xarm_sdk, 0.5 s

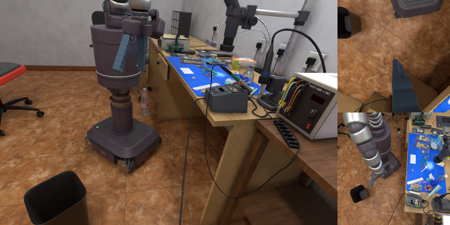R 399 -244 844, 0 0 -100, 0 100 0, 116. Camera 883 -801 1072, -43 74 -51, 84 54 8
arm.set_servo_cartesian([398.7, -244.3, 844.0, 179.9, -0.1, -180.0])
arm.set_gripper_position(850)

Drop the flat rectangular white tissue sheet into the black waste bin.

arm.set_servo_cartesian([399.3, -243.8, 798.5, 179.9, -0.1, -180.0])
